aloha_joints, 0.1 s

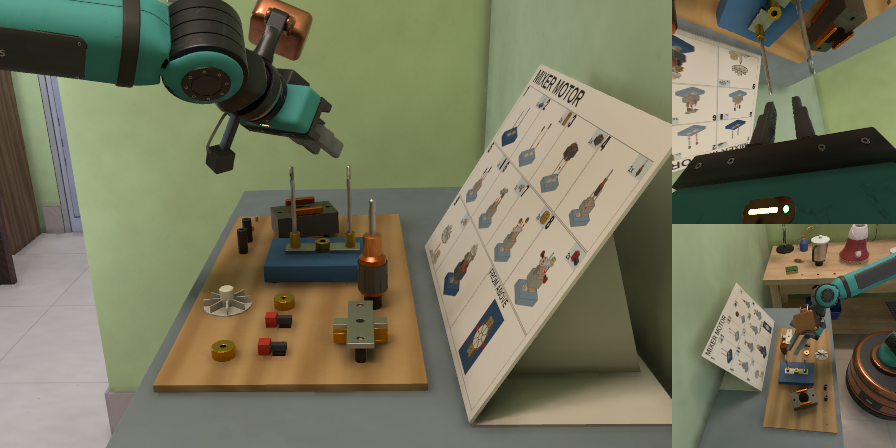R joints -17 -3 104 42 37 -54, 720 301 183, 55 59 -59, -73 68 0, 23. Camera 691 -532 379, 5 94 -34, 100 -6 -3
[-0.305, -0.054, 1.814, 0.727, 0.645, -0.945, 0.21]

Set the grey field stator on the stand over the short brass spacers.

[-0.440, -0.109, 1.874, 0.400, 0.484, -0.494, 0.21]
